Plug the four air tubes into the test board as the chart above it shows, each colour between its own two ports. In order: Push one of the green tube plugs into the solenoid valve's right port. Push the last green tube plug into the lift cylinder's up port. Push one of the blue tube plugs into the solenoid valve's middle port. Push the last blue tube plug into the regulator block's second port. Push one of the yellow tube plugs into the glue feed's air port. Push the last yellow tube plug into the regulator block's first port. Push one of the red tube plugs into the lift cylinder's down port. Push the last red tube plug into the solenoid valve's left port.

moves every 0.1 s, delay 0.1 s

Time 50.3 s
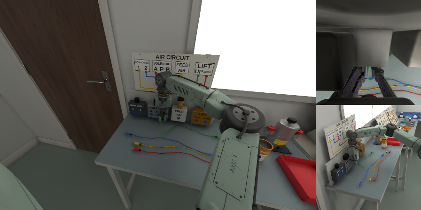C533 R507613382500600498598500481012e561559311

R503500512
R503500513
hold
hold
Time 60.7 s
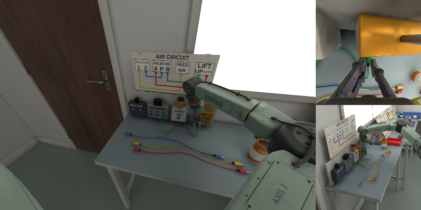C533 R555613369526596501595474482012e581557289

R502500510502500499500e496496504
R502500510
R503500511
R503500512503499500500
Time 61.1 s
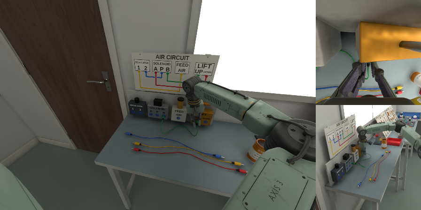C533 R556613371527596500595474482012e580557291

R503501513
R503501512
R503500512
hold
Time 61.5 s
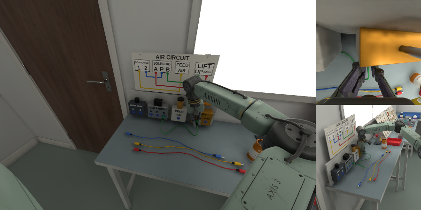C533 R556613373526597500595474482012e580557292

R502500511
R501500506
R500500501503500499500
R500500499
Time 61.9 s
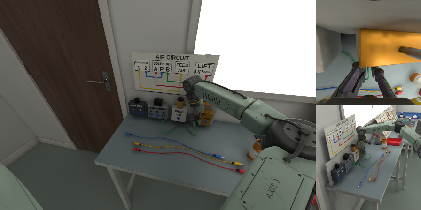C533 R556613373526597500595474482012e579557292

R499500498
hold
hold
R499500499500500500514
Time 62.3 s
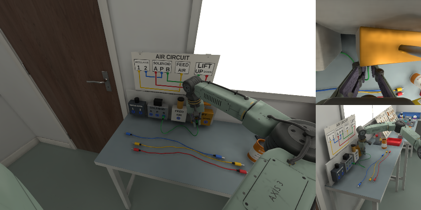C533 R556613372527596502595474482012e580557290

hold
hold
hold
hold
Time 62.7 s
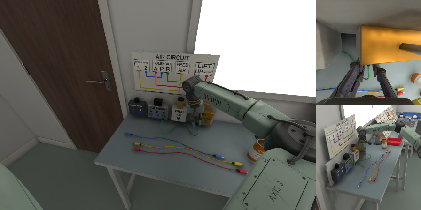C533 R556613372527596502595474482023e580557290

hold
R500499499
R499495498
R497490496
R496488493503504500500
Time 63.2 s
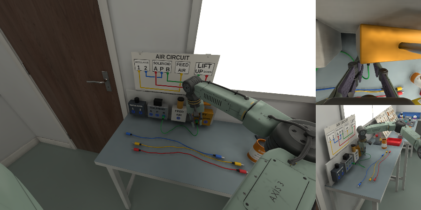C533 R556612371527596502595474482026e580557290

R496489489507508501500
R497489483512514501500e512491474
R499489477517519501500e516490464
R501491471520522502500e518493456
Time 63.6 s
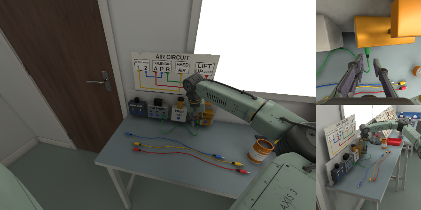C533 R554607366527596508592477468026e583554283

R503493467522525504500e519496449
R505496466522526506500
R506498465522527507500
R507500465520528509500
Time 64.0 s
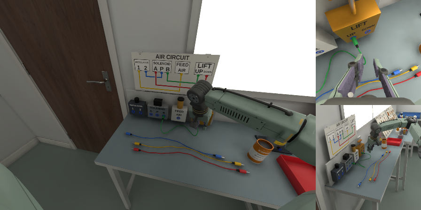C533 R555604354529592528576496435026e591552263

R508501465519529510500
R508503466516529512500e507513455
R508506465514529513500e505515457
R508508466511530514500e503515462
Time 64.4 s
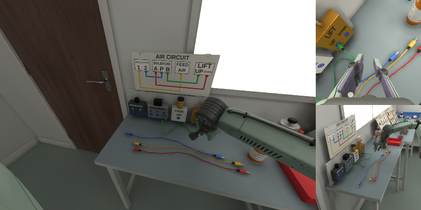C533 R558605339531586541542527413026e596557242

R509510467509531514500e501514467
R508511471506528512500e499510475
R507513475503525511500
R504513485501519508500
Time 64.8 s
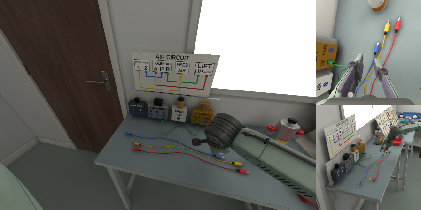C533 R562608325532586540496544410026e596563228

R503512492501513506500
R501507497500507503500
R500502499500503501500
hold
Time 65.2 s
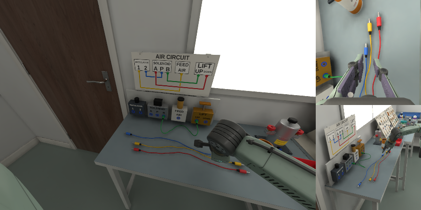C533 R563613320531588535474544414026e596566225

hold
R504501505493499506500
R508504510487498511500
R511507515483497515500
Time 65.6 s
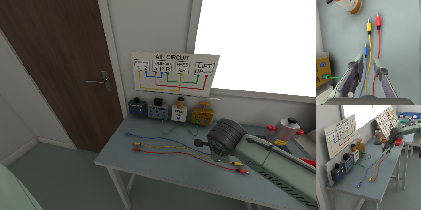C533 R564613321529590532472540413026e597566227

R512510517482497515500
R510514515483498515500e503505531
R507517511485498513500
R504517505490499508500
